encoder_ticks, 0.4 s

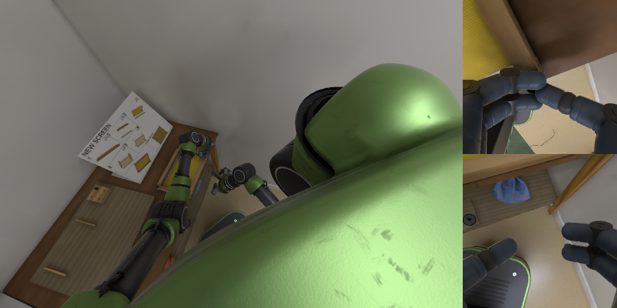R joints -3 -37 131 38 -78 55, 333 -141 875, 58 3 -82, 33 -92 20, 40, tips 0 -29 130, 12 28 130, -12 28 131. L joints -38 29 60 29 -63 128, 525 -184 827, 0 3 -100, 12 -99 -3, 0, tips 0 5 127, 12 -3 129, -12 -4 129. Torso joints 666. Base. Head -37 62. Camera 82 -40 1653, 38 -28 -88, -60 -80 0
2013,1626,3539,2482,1160,2675,40,0,-29,130,12,28,130,-12,28,131,1615,2374,2733,2380,1331,3499,0,0,5,127,12,-3,129,-12,-4,129,666,0,0,2048,1628,2753

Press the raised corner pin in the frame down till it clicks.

2013,1626,3541,2482,1160,2675,40,0,-29,130,12,27,130,-12,28,131,1616,2371,2741,2378,1325,3502,0,0,3,127,12,-1,129,-12,-3,130,666,0,0,2048,1628,2753
